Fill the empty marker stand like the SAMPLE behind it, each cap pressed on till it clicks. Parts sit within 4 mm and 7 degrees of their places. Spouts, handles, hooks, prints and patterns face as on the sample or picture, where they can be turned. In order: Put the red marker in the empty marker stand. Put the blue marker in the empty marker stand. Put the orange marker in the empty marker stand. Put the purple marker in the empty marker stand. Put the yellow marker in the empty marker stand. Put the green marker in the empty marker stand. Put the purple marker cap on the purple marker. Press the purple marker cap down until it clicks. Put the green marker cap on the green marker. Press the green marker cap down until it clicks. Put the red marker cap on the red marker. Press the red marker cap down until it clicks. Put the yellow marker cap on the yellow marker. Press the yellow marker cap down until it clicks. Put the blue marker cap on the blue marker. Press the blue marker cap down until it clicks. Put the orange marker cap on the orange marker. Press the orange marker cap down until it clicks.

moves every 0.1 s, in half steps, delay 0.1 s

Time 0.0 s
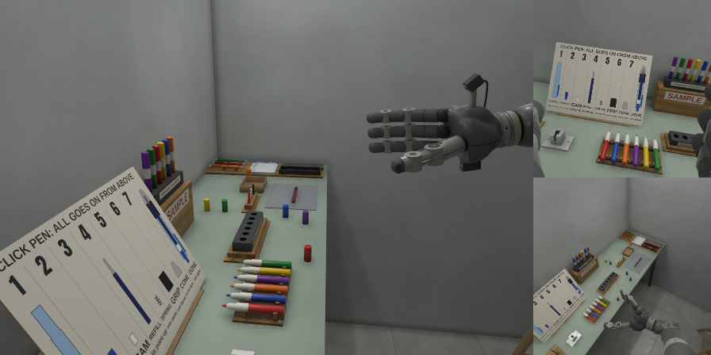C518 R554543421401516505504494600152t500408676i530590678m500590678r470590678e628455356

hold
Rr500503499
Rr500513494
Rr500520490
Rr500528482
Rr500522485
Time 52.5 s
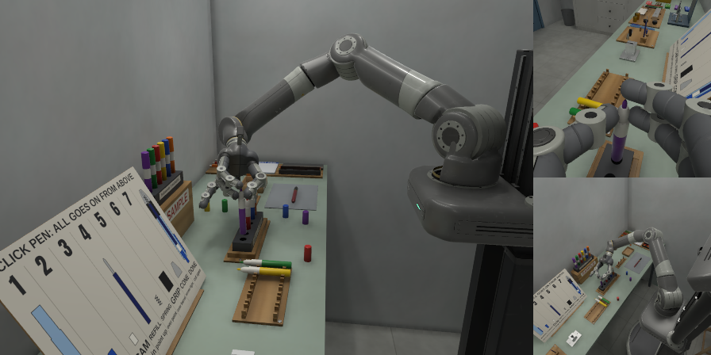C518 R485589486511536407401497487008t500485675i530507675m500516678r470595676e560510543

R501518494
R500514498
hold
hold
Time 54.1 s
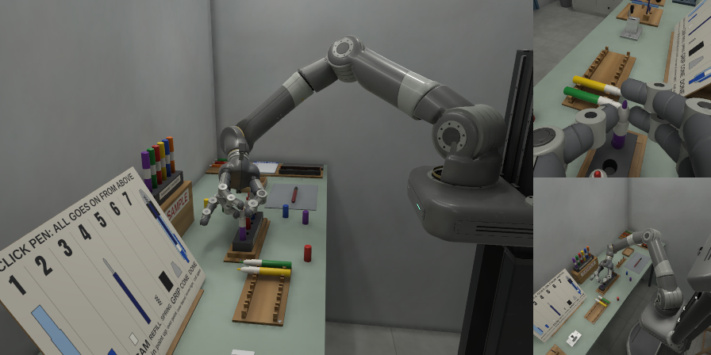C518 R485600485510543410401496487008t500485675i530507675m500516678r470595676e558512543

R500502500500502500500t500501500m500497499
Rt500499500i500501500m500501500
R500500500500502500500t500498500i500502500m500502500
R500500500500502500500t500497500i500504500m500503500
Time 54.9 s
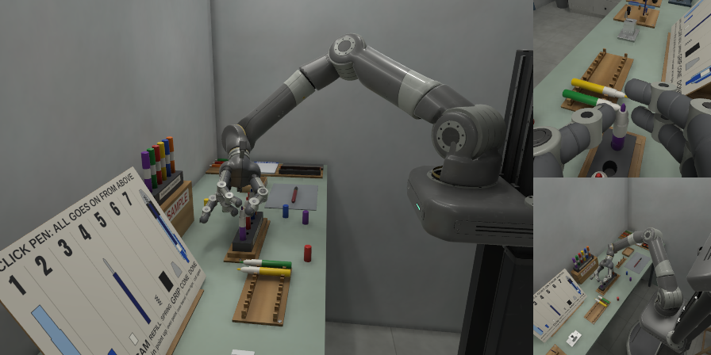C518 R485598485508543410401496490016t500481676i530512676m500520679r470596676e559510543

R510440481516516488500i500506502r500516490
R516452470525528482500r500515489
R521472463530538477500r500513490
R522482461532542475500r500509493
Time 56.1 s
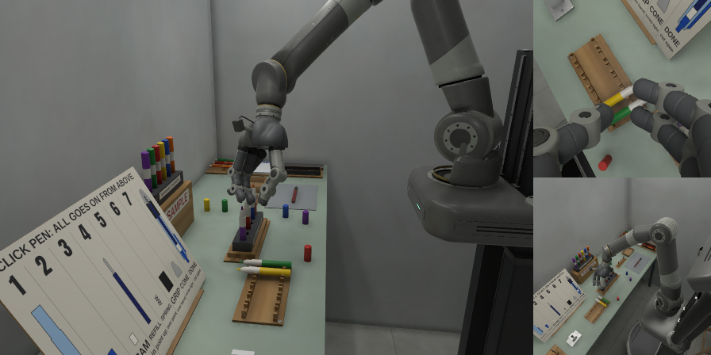C518 R495582463486590459431521570016t500479676i530519678m500519679r470624657e582459490

R504508471528534478500
R499516474528534480500
R495524475528536480500
R492532473528536478500
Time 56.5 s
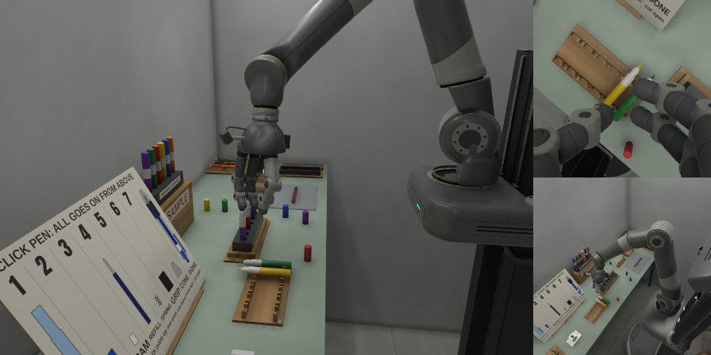C518 R496585457495599484460512591016t500479676i530519678m500519679r470624657e578458478

R487542476530538477500
R481552479532540477500
R477564480533542475500
R472572483533542475500
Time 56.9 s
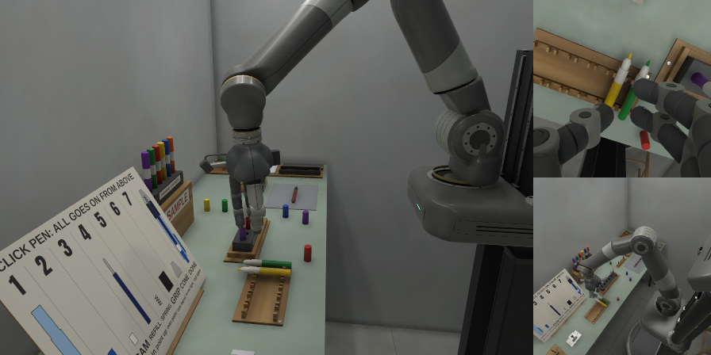C518 R492596453512599507489495599016t500479676i530519678m500519679r470624657e559468470

R472570485530538477500
R475562489527532482500e416580458
R484546491520524488500
R489530496512516491500
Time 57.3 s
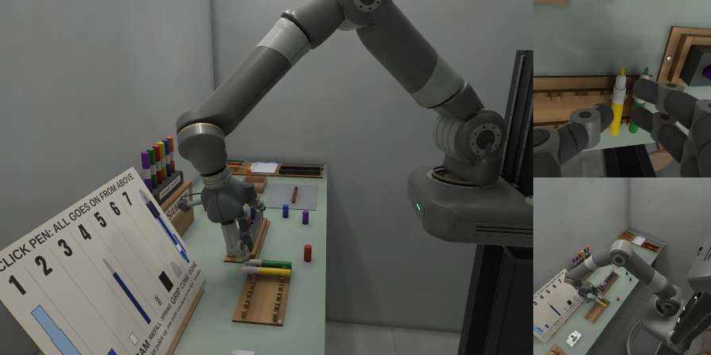C518 R487609451529594520510476596016t500479676i530519678m500519679r470624657e543481462

R496514499
hold
hold
hold
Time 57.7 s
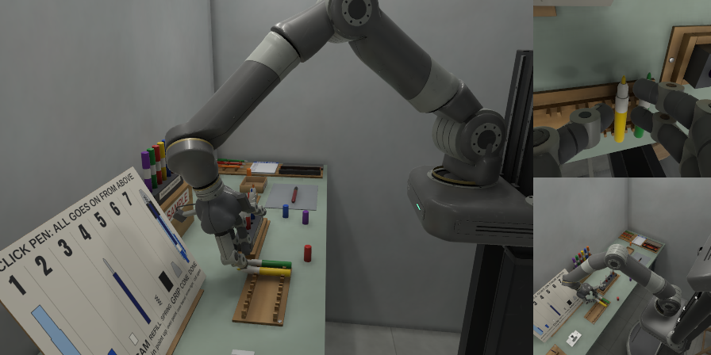C518 R487611450533592522514472595016t500479676i530519678m500519679r470624657e538487459

R501514506
R502528510498502500500
R502534512
R501534512
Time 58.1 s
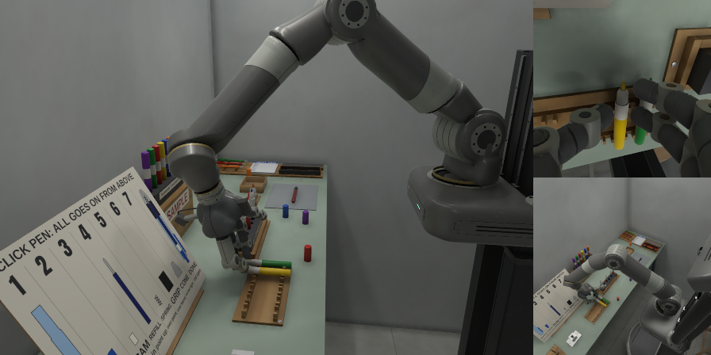C518 R487615452532592521515473595016t500479676i530519678m500519679r470624657e537488459

R502530510
R501522506
R501510504
hold
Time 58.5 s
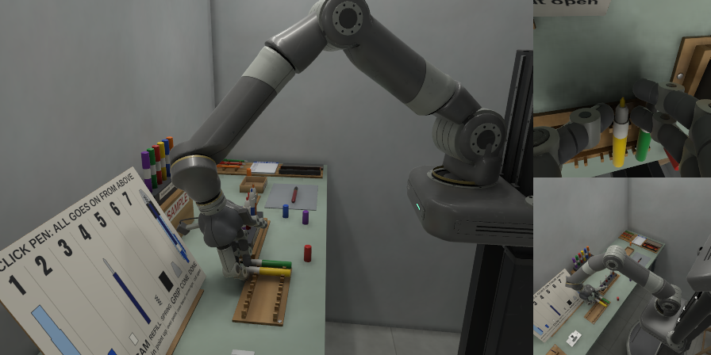C518 R487621453533592521515473595016t500479676i530519678m500519678r470624657e535491460

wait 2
Rm500501499
hold
Rt500501500m500499500
Rt500505500i500496500m500496500
hold
R500500500498500500500t500505500i500496500m500495500
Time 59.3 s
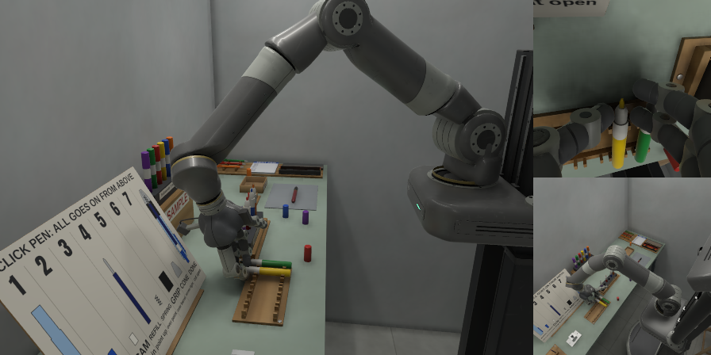C518 R487621454532592521515473595014t500480676i530519678m500518678r470624657e535491460

Rt500501500i500501500m500501500
R500490500t500507497i500496498m500495498r500498502
R501472496502500500500t500513494i500491496m500490496r500494505
R502446500499496504500t500515493i500489496m500488495r500493506
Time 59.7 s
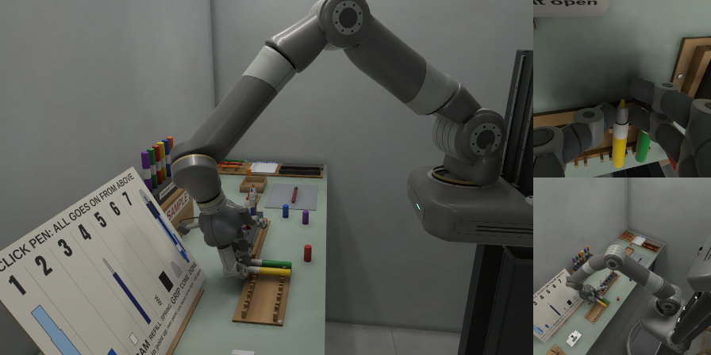C518 R487620453532592520515474595010t500483676i530516678m500516678r470624657e535490460

R504422507492490512500m500487495r500492506
R511416522486482521500t500512495m500486495r500492506e575418548
R515424534479474529500t500511496m500485495r500492506e595410564
R517428541474468534500t500510496i500499500m500485494r500492505
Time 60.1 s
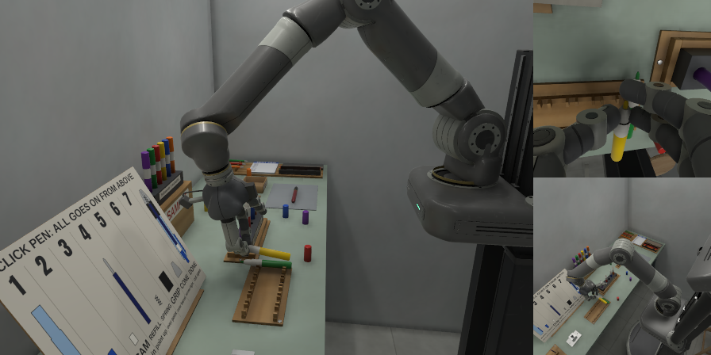C518 R488606455522596518510480597007t500486674i530506674m500516678r470615665e547477465

R517428541473466536500r500492505
R516432539474468534500t500509496m500485494r500492505
R515438540476470532500t500509497i500500501r500492505
R512444538478472529500t500508497m500486495r500493504
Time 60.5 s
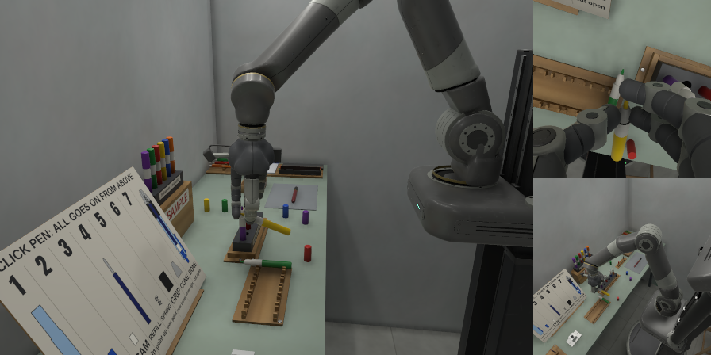C518 R491588464490599498485500599007t500487675i530506674m500517678r470605672e578458478

R511450532479476527500i500501500r500496502
R508456529482478522500t500507497m500489496
R508460529484480522500t500506498i500502500m500490497r500498501
R508464529482480522500t500505498m500488496r500498501
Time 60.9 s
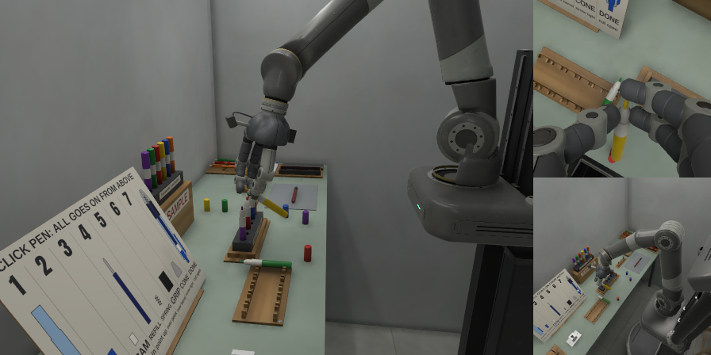C518 R493579471473595483468508594007t500486675i530506675m500516678r470599675e591454479

R508468529482478522500
R508472529484478522500i500501501
R509478533484478522500r500499500
R512488538482478522500
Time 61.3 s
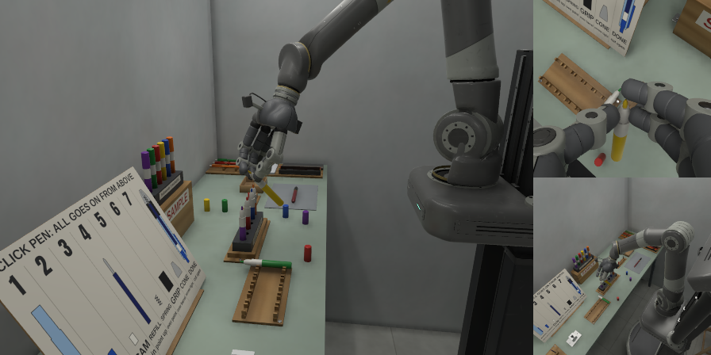C518 R495571477462586467452512587007t500486675i530508675m500516678r470598675e598453479

R511496545481478525500
R513508550479476527500m500489496r500498501
R514524558479474529500
R516534564479472529500t500505498e448538605
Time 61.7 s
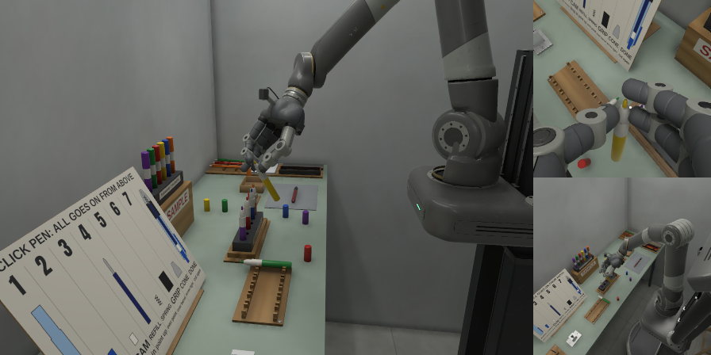C518 R498570486454572448435513575007t500485675i530508676m500516678r470597676e595455488

R516542566479472529500e441552610
R516550564479474529500e438566613
R503552563479474529500e433578608
R473548555483476526500e426588593
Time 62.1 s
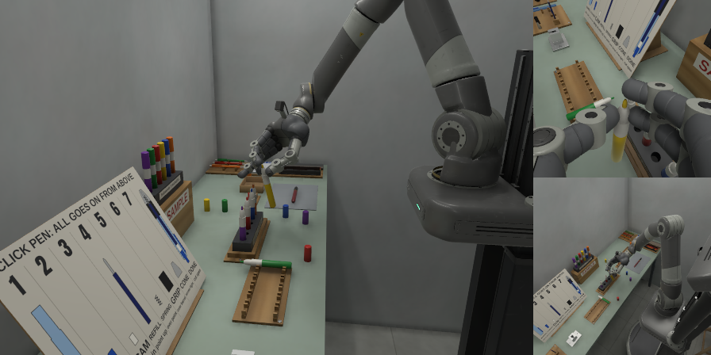C518 R501578500453552429419507559007t500485675i530508676m500516678r470595677e584465512

R451540541486482519500e436584575
R453524520490488512500
R467510507495494507500
R484502501
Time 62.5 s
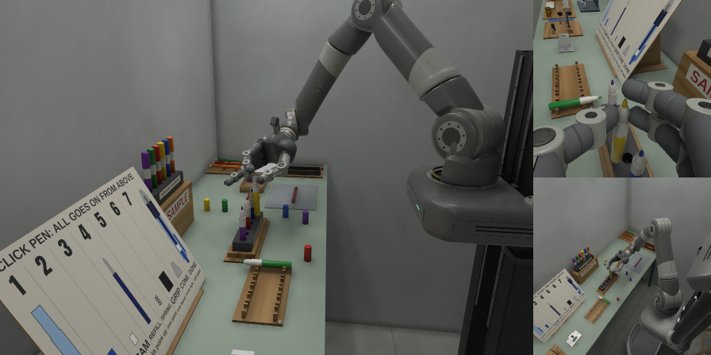C518 R493586509458536417411500545007t500485675i530508676m500516678r470595677e570483529

hold
hold
R498510500503502504500
R496524501503502505500
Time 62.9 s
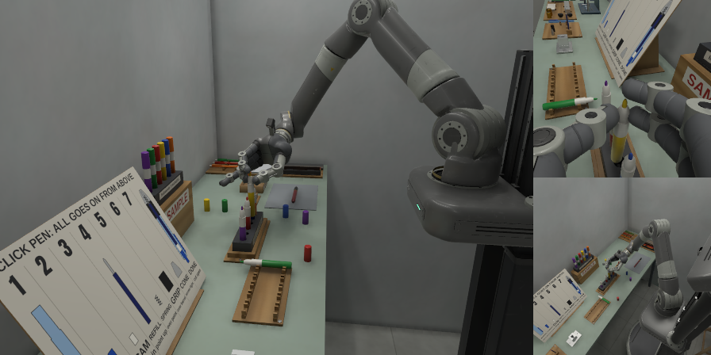C518 R491587509458535416411499545007t500485675i530508676m500516678r470595677e569485530

R495526497503500504500
R496522493
R498518492
R500514498
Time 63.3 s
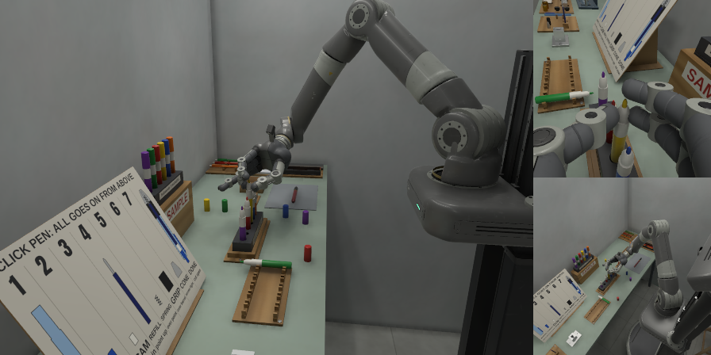C518 R490592508456535417411496545007t500485675i530508676m500516678r470595677e568487532

hold
hold
hold
R500514500
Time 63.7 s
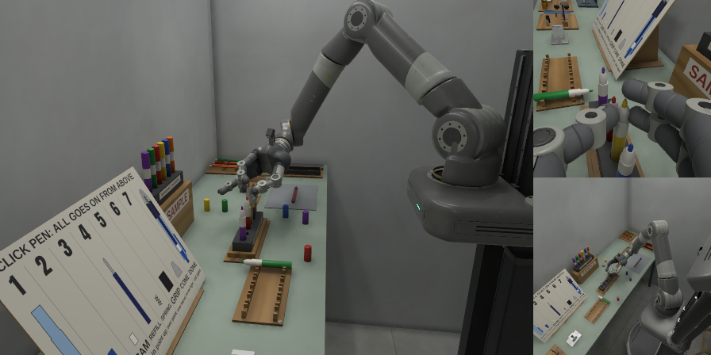C518 R490593508456536417411496545007t500485675i530508676m500516678r470595677e567488532

R500528500
R500532500
R500528500
R500516500
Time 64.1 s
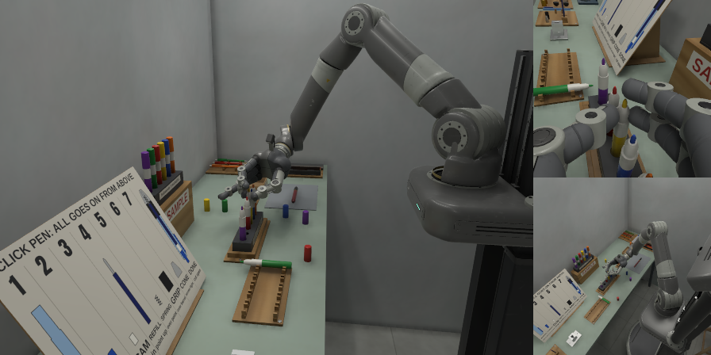C518 R490598508456535417411496545007t500485675i530508676m500516678r470595677e566492534

R500504500
hold
hold
Rt500504499m500491497
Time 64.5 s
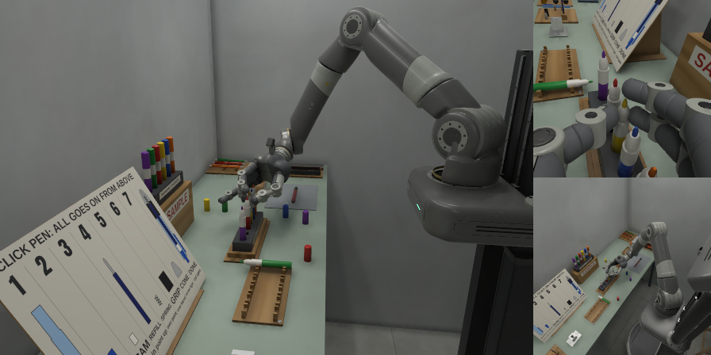C518 R490600508456536417411496545007t500485675i530508676m500516678r470595677e565493535

R500500500500502500500t500501500m500497499
Rt500499500i500501500m500501500
R500500500500502500500t500498500i500503500m500502500
Rt500497500i500504500m500503500
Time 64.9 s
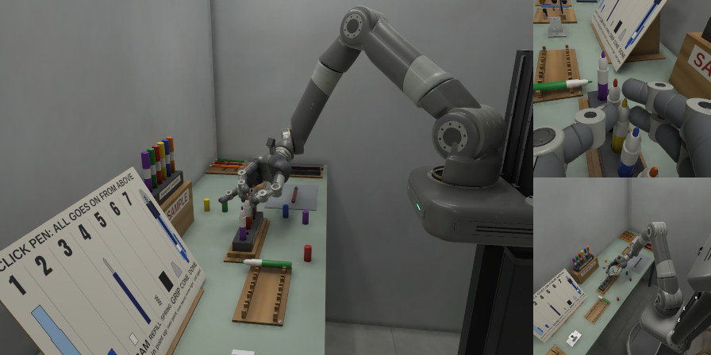C518 R490600508456536418411496546010t500484676i530509676m500517679r470595677e565493535

R500498500500502500500t500497499i500504500m500503499
R500482500t500497500m500502500
R502464498i500505501r500515492
R501444487505504493500t500498500i500505502r500522487
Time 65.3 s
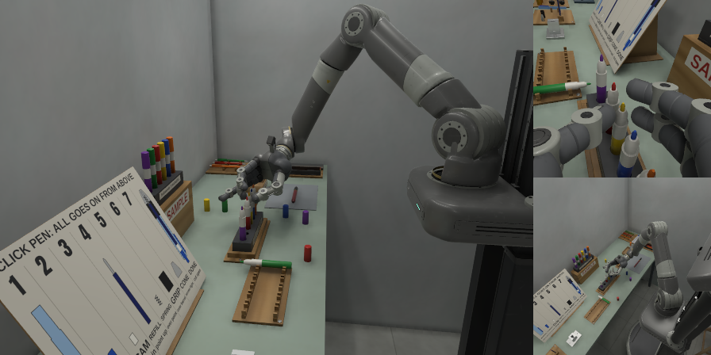C518 R490598508455536418412496547015t500481675i530513676m500520678r470595676e566491534

R499432474511510485500i500505502m500499500r500522486
R499442457517518476500r500514490
R501460449520526469500r500510492
R499468445522530467500
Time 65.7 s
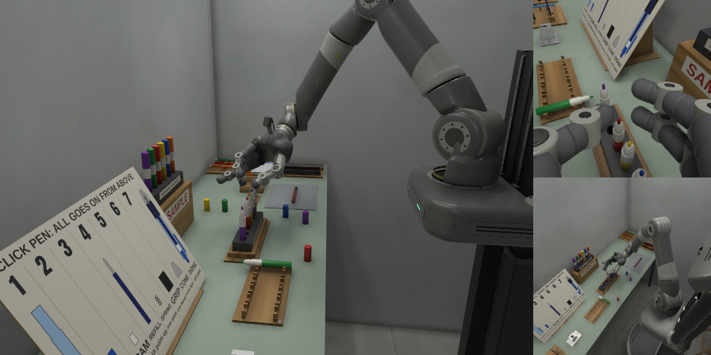C518 R490586502452550427417503556016t500480675i530518678m500519678r470619662e571475519

R498468443524532466500r500504496
R499470445524530468500r500502498
R500472451522526471500
R499476455519524472500
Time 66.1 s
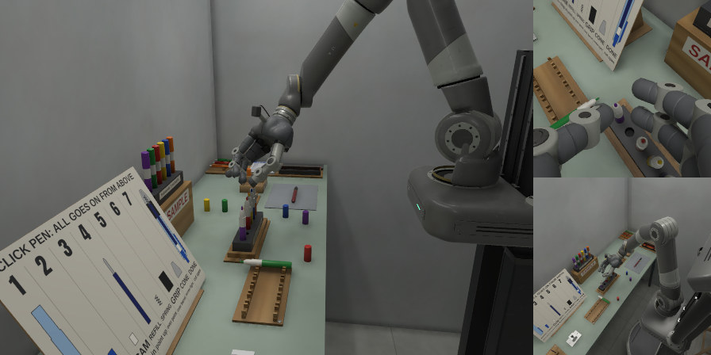C518 R490579489454574452437510577016t500479675i530518678m500519678r470624657e583458489

R498480460517522474500
R497486464515520476500
R497486464515520476500
R497492466515522476500
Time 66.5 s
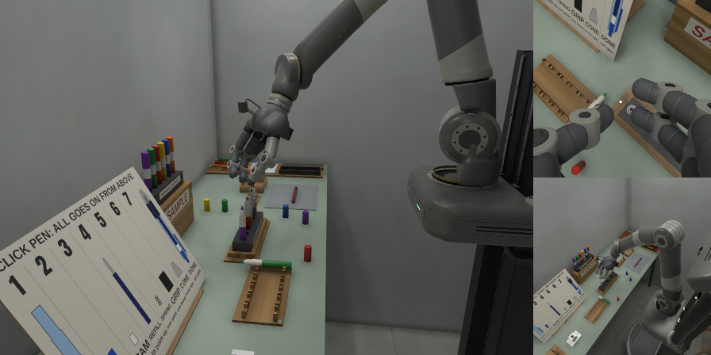C518 R489576482461586466450511586016t500479675i530518678m500519678r470624657e589455481

R497498464516522478500
R497506464517522476500
R497512466517524474500
R497522466519526472500
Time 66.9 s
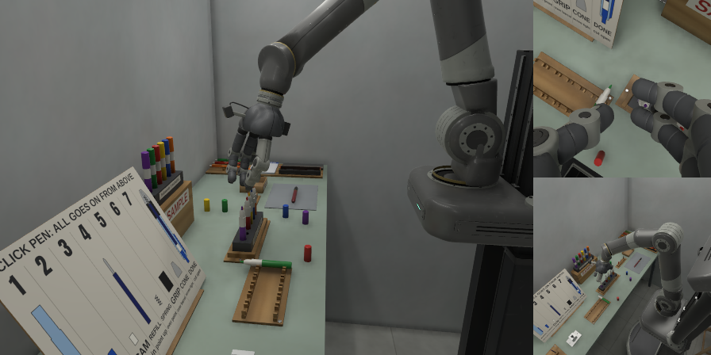C518 R489576474473595483467507594016t500479675i530518678m500519678r470624657e589455475

R495532464522528471500
R494548462524530466500
R494564462525532464500
R495578466525534464500
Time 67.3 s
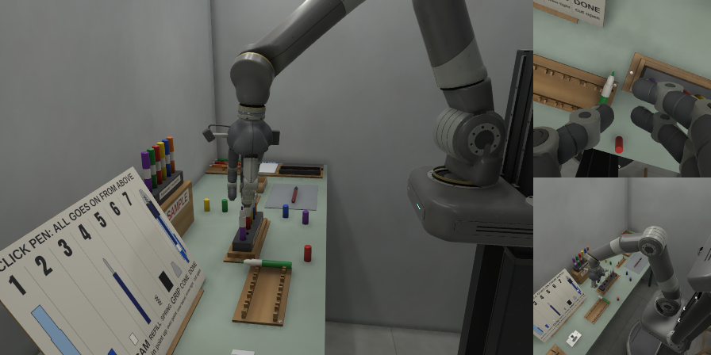C518 R488585467496600503489497599016t500479675i530518678m500519678r470624657e576459469

R496588470526532466500
R497590474524530468500
R495586477519526472500e406586461
R497564484514518481500e432568476
